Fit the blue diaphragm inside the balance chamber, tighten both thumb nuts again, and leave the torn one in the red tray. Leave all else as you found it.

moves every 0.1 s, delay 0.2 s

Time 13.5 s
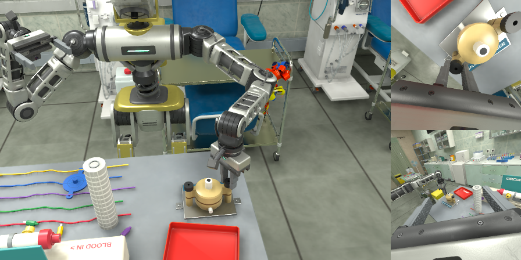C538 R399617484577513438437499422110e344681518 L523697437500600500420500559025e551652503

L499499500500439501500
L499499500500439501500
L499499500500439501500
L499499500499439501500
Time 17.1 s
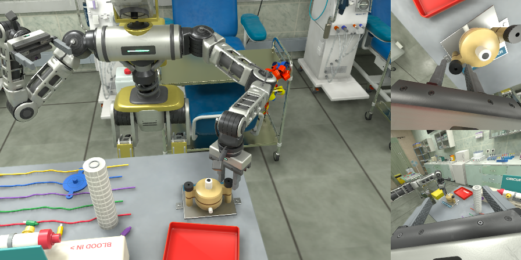C538 R399617484577513438437499422110e344681518 L523697437500600500439500580039e552651503

L500500500499560500500
L500500500499560500500
L500500500500560500500
L500500500500560499500
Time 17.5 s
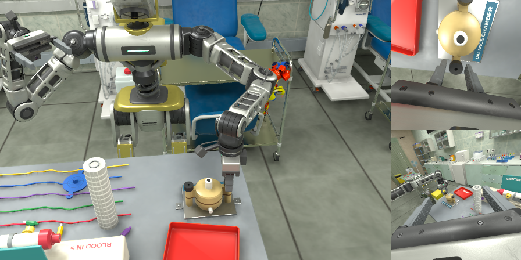C538 R399617484577513438437499422110e344681518 L523697437500600499523501597039e552650503

L500500500500560499500
L500500500500560500500
L500500500500560500500
L500500500500556500461
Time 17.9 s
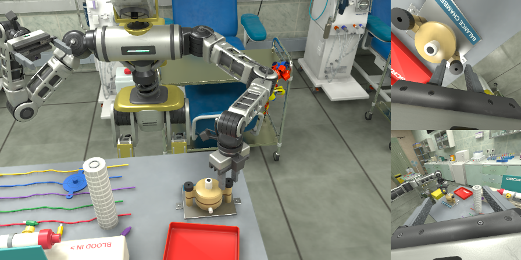C538 R399617484577513438437499422110e344681518 L523697437500600500590500543039e552648503

L500500500500535500500
L500500500500513500500
hold
hold
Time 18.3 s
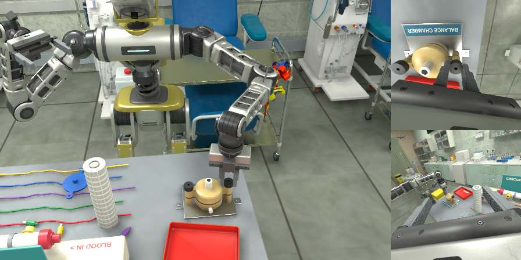C538 R399617484577513438437499422110e344681518 L523697437500600500598500481025e553648503

hold
L500500500500477500500
L500500500500454500500
L499500500500444500500
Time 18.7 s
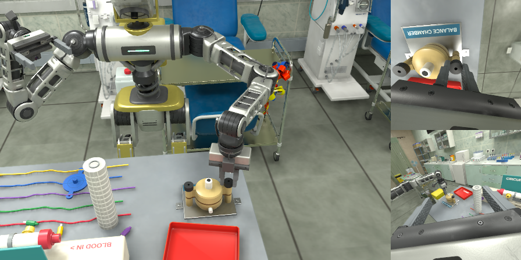C538 R399617484577513438437499422110e344681518 L523697437500600500600500493025e553648503

L499500500500444500500
L499500500500444500500
L499500500500444501500
L499500500500444501500
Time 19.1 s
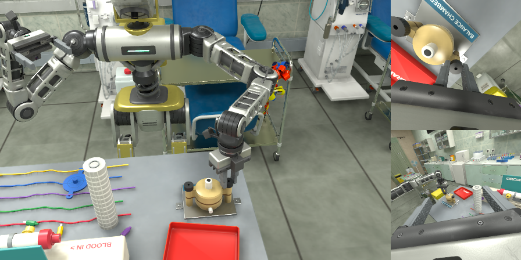C538 R399617484577513438437499422110e344681518 L523697437500600500580500560025e552649503

L499500500500443501500
L499500500500443501500
L499500500500444501500
L499500500500444501500
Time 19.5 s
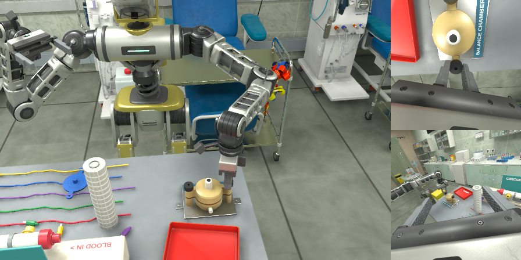C538 R399617484577513438437499422110e344681518 L523697437500600500509500600025e552650503

L499500500500444501500
L499500500500444501500
L499500500500443501500e498507500
L499500500500443501500
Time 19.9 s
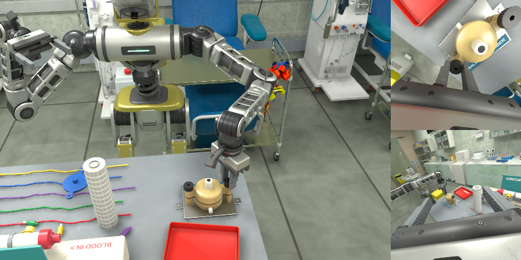C538 R399617484577513438437499422110e344681518 L523696437500600500433500574025e552651503

L499500500499444501500
L499500500499444501500
L499500500500444501500
L499499500500443501500
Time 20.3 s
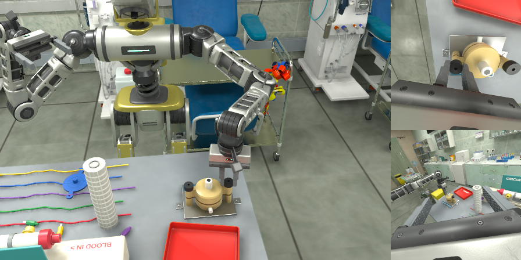C538 R399617484577513438437499422110e344681518 L523696437500600500401500490025e551654503

L499499500500443500500
L500499500500444501500
L500499500499444501500
L500499500500444500500
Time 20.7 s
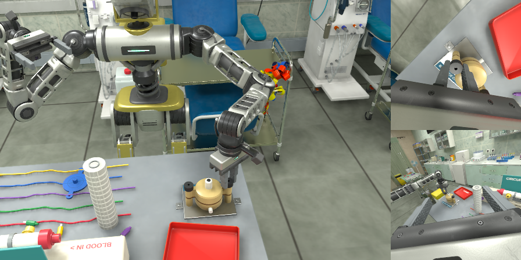C538 R399617484577513438437499422110e344681518 L523696437500600500441500419025e550655503

L500499500500444500500
L500498500499443500500
L500497500500443500500
L500496500500443500500
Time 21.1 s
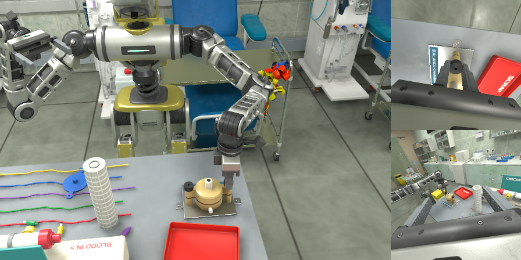C538 R399617484577513438437499422110e344681518 L523696437500600500509500400025e549657503

L500495500499447500500
L500495500500466500500
hold
hold
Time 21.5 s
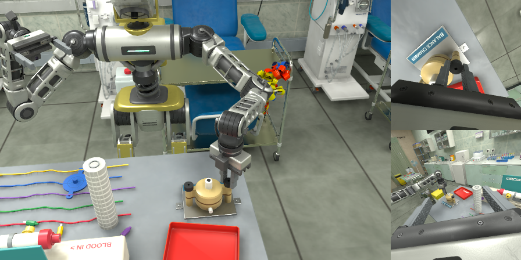C538 R399617484577514438437499422110e344681518 L523696437500600500578500438025e548659502

hold
L500495500499504500514
L500495500499511500500
L500496500500530500500
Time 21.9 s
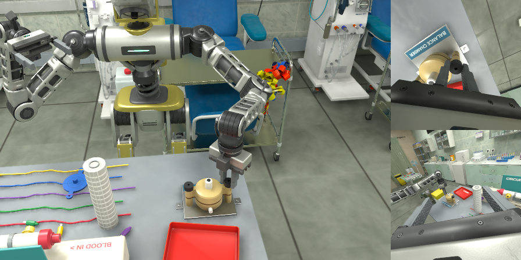C538 R399617484577514438437499422110e344681518 L523696437500600500579500439025e548659502

L500503501501549499500
L500503501501558500500
L500501501500559500500
L500501500500559500500
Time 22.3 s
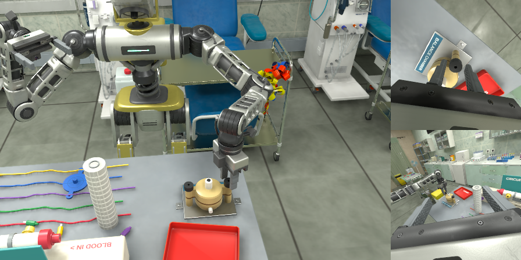C538 R399617484577513438437499422110e344681518 L523695437500600500538500407039e549657502

L500501500500560500500
L500501500500560500500
L500501500500560500500
L500501500500560500500
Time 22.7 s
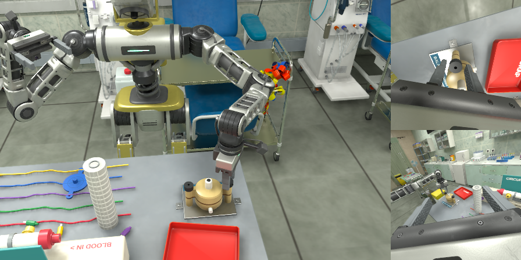C538 R399617484577513438437499422110e344681518 L523695437500600500443500418039e550655503

L500500500499560500500
L500500500499560500500
L500500500500559500500
L500501500500559500500
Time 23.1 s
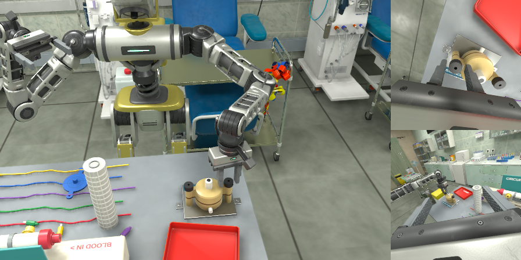C538 R399617484577513438437499422110e344681518 L523696437500600500400500492039e551653503

L500500500500560500500
L500500500500560500500
L500501500500560500500
L500501500500560500500
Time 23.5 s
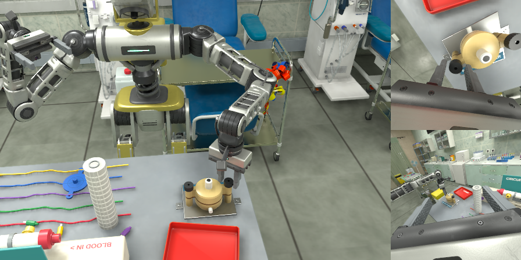C538 R399617484577513438437499422110e344681518 L523696437500600500423500563039e551651503

L500500500499560500500
L500500500499559500500
L500501500500559500500
L500500500500560500500
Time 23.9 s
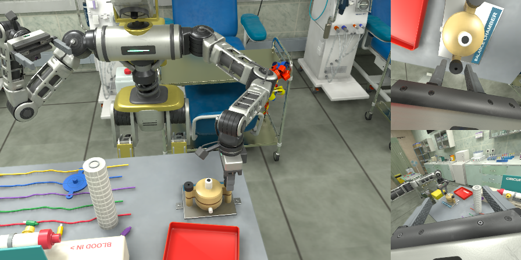C538 R399617484577513438437499422110e344681518 L523696437500600499500501600039e552650503

L500500500500556500461
L500500500500535499500
L500500500500513500500
hold
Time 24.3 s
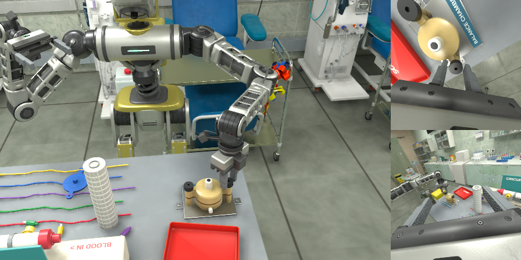C538 R399617484577513438437499422110e344681518 L523696437500600500574500567026e552649503

hold
L500500500500500500500
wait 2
L500500500500477500500
L500500500500454500500
L500500500500446500500
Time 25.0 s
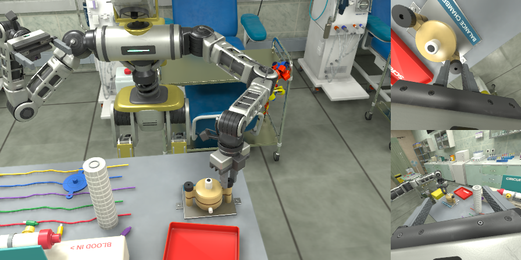C538 R399617484577513438437499422110e344681518 L523696437500600500574500568026e552649503

L500500500500445500500
L500500500500445500500
L500500500500445500500
L500500500500445500500
